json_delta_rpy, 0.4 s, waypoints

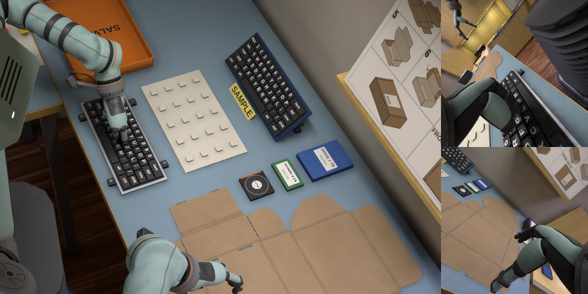R 443 -263 203, 0 0 -100, 100 0 0, 81, tips 13 -10 103, 18 89 104, 3 90 105. L 366 234 26, 1 -1 -100, -18 98 -1, 0, tips 18 -37 68, 15 -36 103, 5 -37 63. Base. Camera 238 -795 1393, 21 56 -80, 96 -26 7

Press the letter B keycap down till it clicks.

{"right": {"position": {"x": 3.0, "y": 3.3, "z": 0.0}, "rotation": {"roll": -0.2, "pitch": 0.0, "yaw": 0.0}}, "left": {"position": {"x": -3.2, "y": 26.7, "z": 10.0}, "rotation": {"roll": 0.0, "pitch": 0.8, "yaw": 0.7}, "thumb": {"thumb_x": 0.4, "thumb_y": -0.1, "thumb_z": 0.8}, "index": {"index_x": -1.1, "index_y": -5.4, "index_z": 2.2}, "middle": {"middle_x": -0.1, "middle_y": 0.6, "middle_z": 0.0}}, "base": {"forward": 0.6, "left": 0.5, "turn_left": 0.0}}
